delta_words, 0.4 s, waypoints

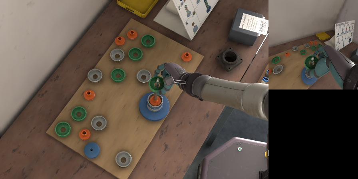R 93 1274 611, -49 87 -6, -13 0 99, 37, tips 15 10 124, 15 78 125, 7 45 63, -10 43 56, -22 42 51. Camera 1500, 1 91 42, 100 -1 0

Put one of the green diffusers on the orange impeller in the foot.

R right 2 down 97 tipaway 0 close 15t502513500i501487498m500499500r500500500l501499501
